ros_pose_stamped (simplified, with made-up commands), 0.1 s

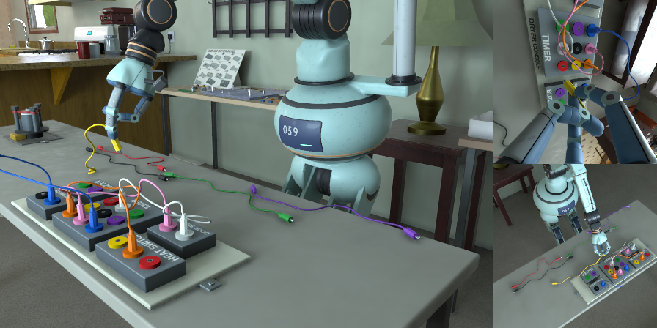R 566 -57 883, 42 -2 -91, 81 -45 39, 15, tips 0 29 101, 9 3 144, -8 3 144. Base. Camera 977 730 1068, -67 -68 -28, -71 70 -1
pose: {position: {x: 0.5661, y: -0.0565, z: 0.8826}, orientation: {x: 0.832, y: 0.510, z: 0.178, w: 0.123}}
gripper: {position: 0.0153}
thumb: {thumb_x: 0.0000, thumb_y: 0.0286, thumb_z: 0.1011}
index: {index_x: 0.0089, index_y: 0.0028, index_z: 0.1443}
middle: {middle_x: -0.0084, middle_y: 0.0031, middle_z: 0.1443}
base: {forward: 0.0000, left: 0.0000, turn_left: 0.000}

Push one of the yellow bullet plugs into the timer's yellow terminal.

pose: {position: {x: 0.5833, y: -0.0519, z: 0.8702}, orientation: {x: 0.792, y: 0.551, z: 0.198, w: 0.172}}
gripper: {position: 0.0000}
index: {index_x: -0.0042, index_y: 0.0023, index_z: 0.1374}
middle: {middle_x: 0.0046, middle_y: 0.0019, middle_z: 0.1379}
base: {forward: -0.0002, left: -0.0001, turn_left: 0.000}
